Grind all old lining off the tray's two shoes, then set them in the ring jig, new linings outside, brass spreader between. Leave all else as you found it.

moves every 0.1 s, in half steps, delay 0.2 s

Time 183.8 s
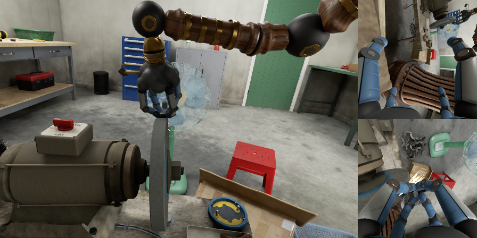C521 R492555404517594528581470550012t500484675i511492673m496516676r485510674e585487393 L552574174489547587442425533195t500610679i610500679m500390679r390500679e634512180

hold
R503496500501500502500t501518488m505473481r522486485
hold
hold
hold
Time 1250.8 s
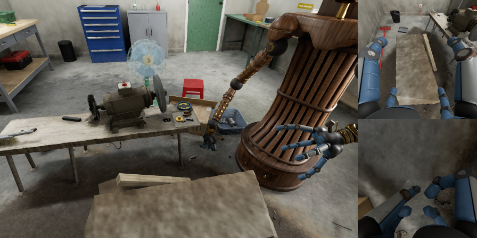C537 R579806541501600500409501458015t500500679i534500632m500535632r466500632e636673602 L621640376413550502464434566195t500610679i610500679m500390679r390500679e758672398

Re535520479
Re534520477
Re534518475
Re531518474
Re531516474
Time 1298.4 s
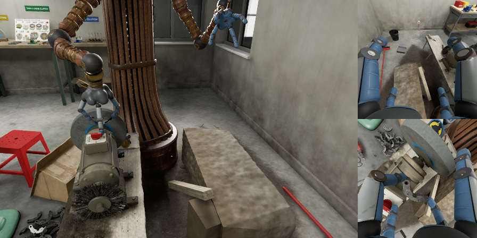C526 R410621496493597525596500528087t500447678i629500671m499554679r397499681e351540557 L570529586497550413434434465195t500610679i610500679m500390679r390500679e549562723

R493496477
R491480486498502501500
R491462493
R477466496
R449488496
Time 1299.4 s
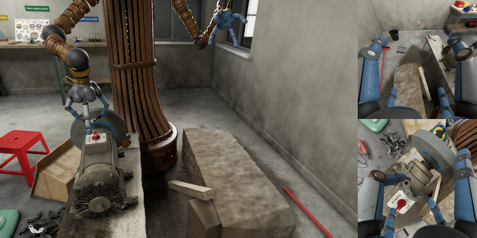C526 R400616490493597525596499528087t500447678i629500671m500554679r384500677e346536556 L570529586497550413434434465195t500610679i610500679m500390679r390500679e549562723

hold
R502502499
hold
hold
Rm499458483
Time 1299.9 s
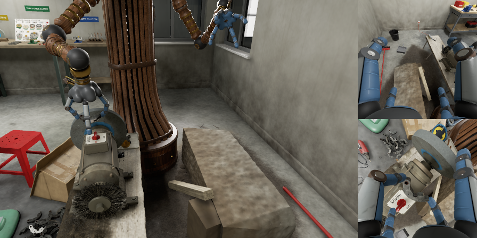C526 R400616490493597525596500528087t500447678i629500671m501554679r384500677e346535556 L570529586497550413434434465195t500610679i610500679m500390679r390500679e549562723

hold
hold
R502518499
R504532499
R510530498
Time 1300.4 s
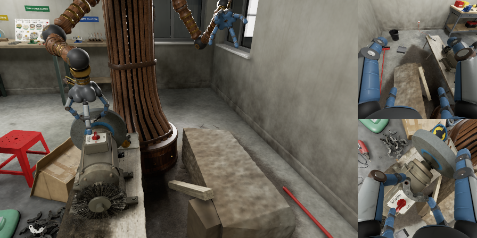C526 R400617490493597524596500528087t500447678i629500671m500554679r384500677e346536556 L570529586497550413434434465195t500610679i610500679m500390679r390500679e549562723

R518520497
R525510497
R529502498
R531500503
R533502509e510510505
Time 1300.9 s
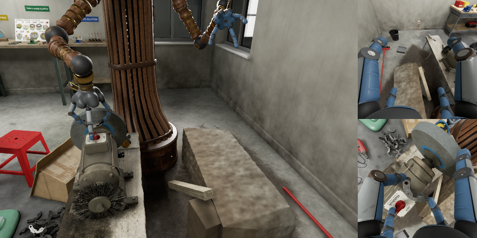C526 R403622489493597525596500527087t500447678i629500671m500554679r387495678e350537555 L570529586497550413434434465195t500610679i610500679m500390679r390500679e549562723

R532502516
R531500520
R527496520
R517490517
R507470508
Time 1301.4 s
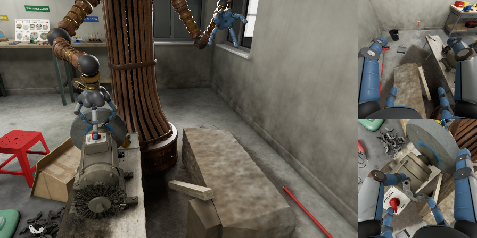C526 R409621492493597524597501526087t500447678i629500671m500554679r382496675e352539556 L570529586497550413434434465195t500610679i610500679m500390679r390500679e549562723

R499456496
R500466494
R501488497502498499500
hold
hold
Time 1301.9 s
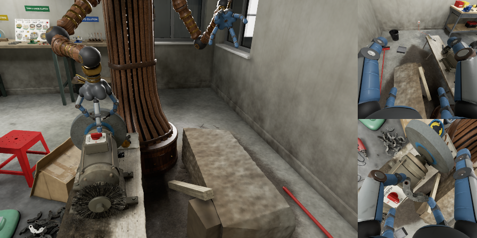C526 R410614493493597525596500528087t500447678i629500671m500554679r384500676e350537555 L570529586497550413434434465195t500610679i610500679m500390679r390500679e549562723

hold
R504500509498502501500
R507496553494510500500
R511492603488516502500
R512490628485520501500e432534596
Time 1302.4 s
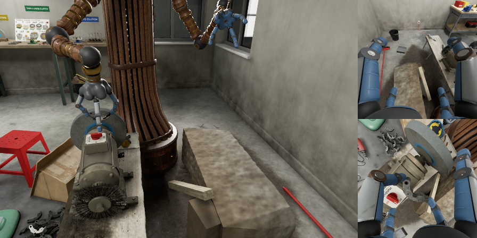C526 R410614497494597523597500525087t500447678i629500671m500554679r384500676e347539559 L570529585497550413434434465195t500610679i610500679m500390679r390500679e549562723

R513490632487522500500e432520592
R516494628490528502500e437508582
R524500621490538502500e456518583
R536510595493554505500
R549518567496570506500
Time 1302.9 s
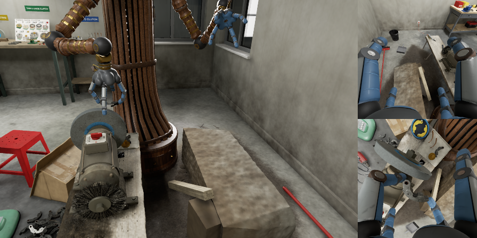C526 R414611531497599510600503500087t500447678i629500671m500554679r384500676e333547583 L570529586497550413434434465195t500610679i610500679m500390679r390500679e549562723

R557524543497578508500
R558528529497578508500
R556528524497578508500
R556528524495578508500
R556528524494578507500e565544554
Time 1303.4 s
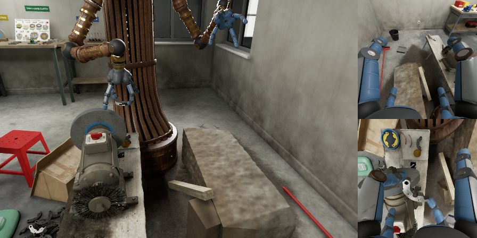C526 R428617544497600507575507434087t500447678i629500671m500554679r384500676e350565599 L570529586497550413434434465195t500610679i610500679m500390679r390500679e549562723

R556528524494578507500e562536551
R555530522494578507500e561530549
R555540520496574506500e555524543
R543566512498562505500e540516532
R530590501498546505500e525510521
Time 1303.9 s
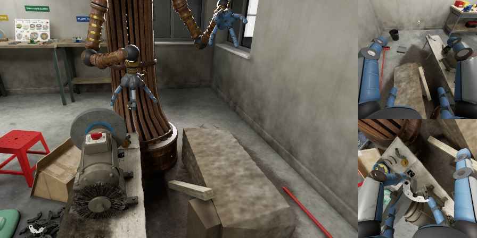C526 R442626550496600505510506401087t500447678i629500671m500554679r384500676e370575613 L570529586497550413434434465195t500610679i610500679m500390679r390500679e550562723

R514604492500526506500e514504510
R500608487504508505500e510502503
R488600481e506500500
R481586479501498502500e499500498
R472554483
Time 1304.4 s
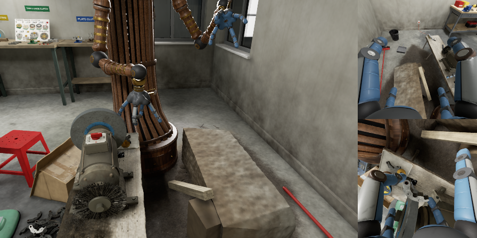C526 R444655547492599509487508401087t500447678i629500671m501554679r384500676e379577616 L570529586497550413434434465195t500610679i610500679m500390679r390500679e550562723

R467524487500498500500
R475506490
R494502496
hold
hold
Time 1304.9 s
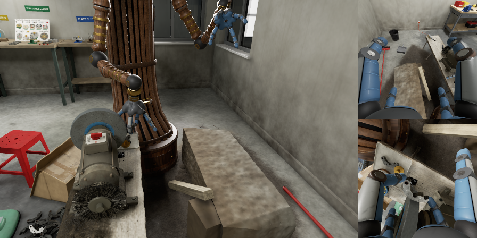C526 R439660545492599509488508401087t500447678i629500671m501554679r384500676e377577615 L570529586497550413434434465195t500610679i610500679m500390679r390500679e550562723

hold
hold
R499502498
R497502499
hold
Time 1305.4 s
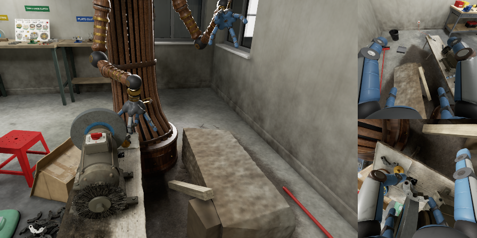C526 R438660545492599509488508401087t500447678i629500671m501554679r384500676e377577615 L570529586497550413434434465195t500610679i610500679m500390679r390500679e550562723

hold
R502500499
hold
hold
hold
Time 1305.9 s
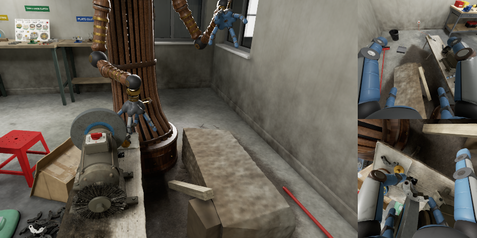C526 R438660545492599509488508401087t500447678i629500671m501554679r384500676e377577615 L570529586497550413434434465195t500610679i610500679m500390679r390500679e550562723

hold
hold
hold
hold
hold
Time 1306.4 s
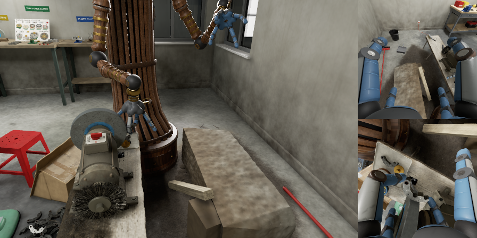C526 R438660545492599509488508401087t500447678i629500671m501554679r384500676e377577615 L570529586497550413434434465195t500610679i610500679m500390679r390500679e550562723

hold
hold
hold
hold
hold
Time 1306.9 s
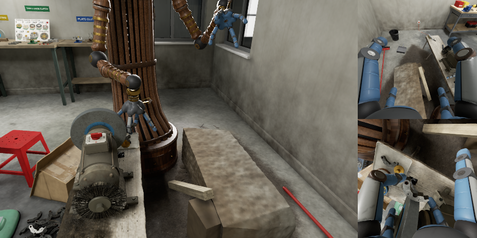C526 R438660545492599509488508401087t500447678i629500671m501554679r384500676e377577615 L570529586497550413434434465195t500610679i610500679m500390679r390500679e550562723

Rm499458482
hold
hold
hold
hold
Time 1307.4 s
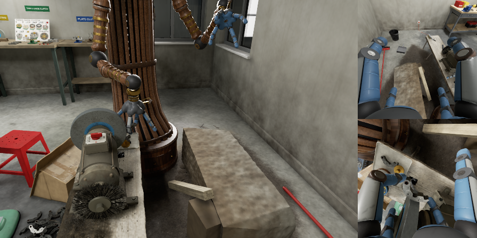C526 R438660545492599509488508401087t500447678i629500671m500554679r384500676e377577615 L570529586497550413434434465195t500610679i610500679m500390679r390500679e550562723

hold
hold
hold
hold
hold
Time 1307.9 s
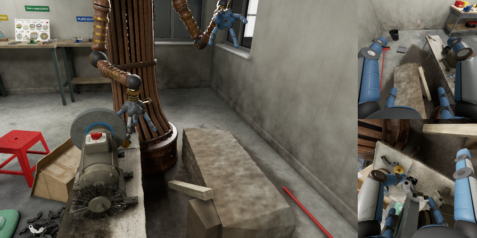C526 R438660545492599509488508401087t500447678i629500671m500554679r384500676e377577615 L570529586497550413434434465195t500610679i610500679m500390679r390500679e550562723

hold
hold
hold
hold
R499502498
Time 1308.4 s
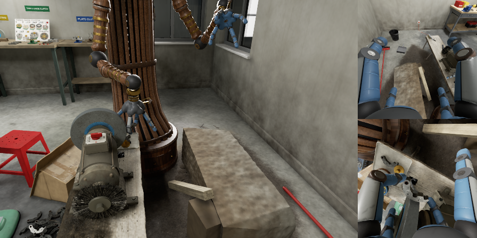C526 R438660545492599509488508401087t500447678i629500671m500554679r384500676e377577615 L570529586497550413434434465195t500610679i610500679m500390679r390500679e550562723

R497502497
R497502497
R497500499
R497500499
hold
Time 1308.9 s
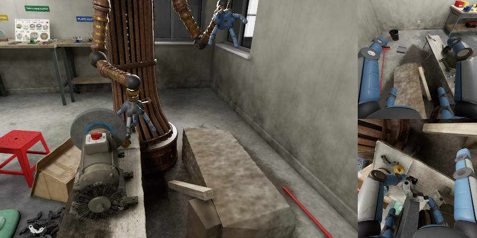C526 R437660545492599509488508401087t500447678i629500671m500554679r384500676e376577615 L570529586497550413434434465195t500610679i610500679m500390679r390500679e550562723

R499502498
hold
hold
hold
hold
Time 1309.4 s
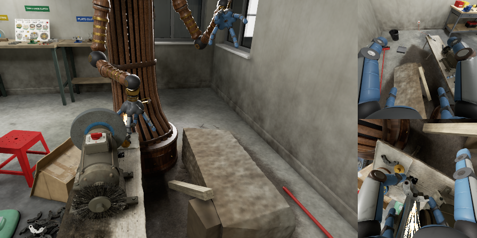C526 R437660545492599509488508401087t500447678i629500671m502554679r384500676e376577615 L570529586497550413434434465195t500610679i610500679m500390679r390500679e550562723

hold
hold
hold
hold
Rm497458483
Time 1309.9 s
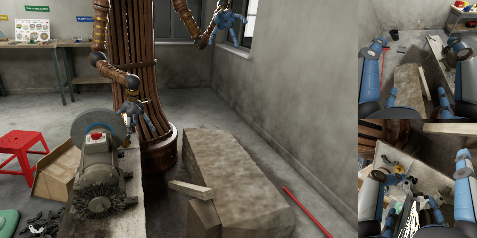C526 R437660545492599509488508401087t500447678i629500671m502554678r384500676e376577615 L570529586497550413434434465195t500610679i610500679m500390679r390500679e550562723

hold
hold
hold
hold
hold
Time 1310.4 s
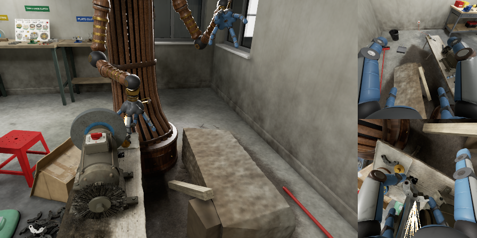C526 R437660545492599509488508401087t500447678i629500671m501554679r384500676e376577615 L570529586497550413434434465195t500610679i610500679m500390679r390500679e550562723

hold
hold
hold
hold
hold
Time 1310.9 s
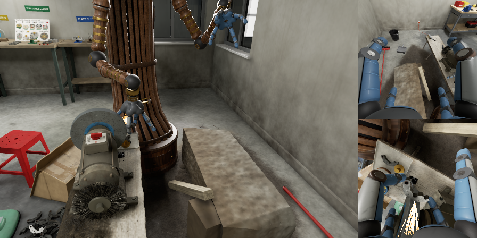C526 R437660545492599509488508401087t500447678i629500671m501554679r384500676e376577615 L570529586497550413434434465195t500610679i610500679m500390679r390500679e550562723

Rm496458483
hold
hold
hold
R498506501t500518494m501476490
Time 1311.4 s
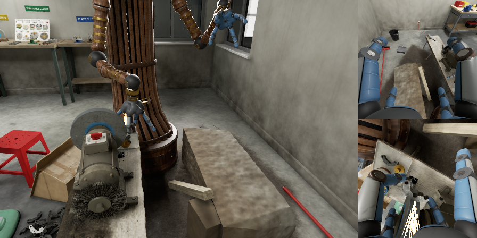C526 R437659545492599509488508401032t500471670i629500671m498523667r384500677e376577615 L570529586497550413434434465195t500610679i610500679m500390679r390500679e550562723

R502506499t500510499m503491499
Rt500484511i517500487m502522516r470500481
Rt500485511m501520516
Rt500493508m500516512
Rt500474508m500503504
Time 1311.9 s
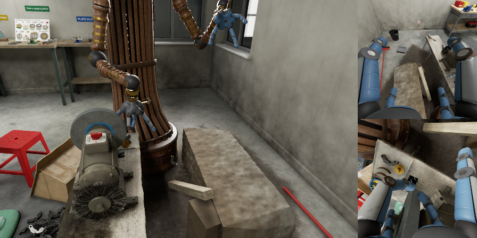C526 R436660545492599509488508401038t500468676i640500663m500526675r362500664e376577615 L570529586497550413434434465195t500610679i610500679m500390679r390500679e550562723

Rt500435501m500497501
R510502503t500438498m500496500
R519502506t500466494m500495500
R519502504t500500497m500495500
Rt500513499m500495500
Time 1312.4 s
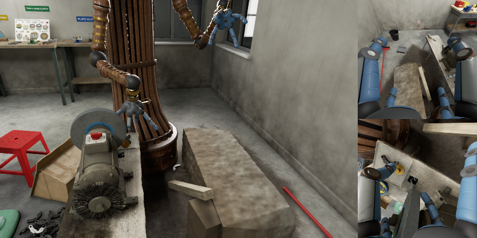C526 R438660545492599509488508401100t500406680i645500659m500526679r354500658e377577616 L570529586497550413434434465195t500610679i610500679m500390679r390500679e550562723

Rt500513500m500495500
Rt500510500m500495500
Rt500507500m500495500
Rt500506500m500494500
Rt500505500m500494500
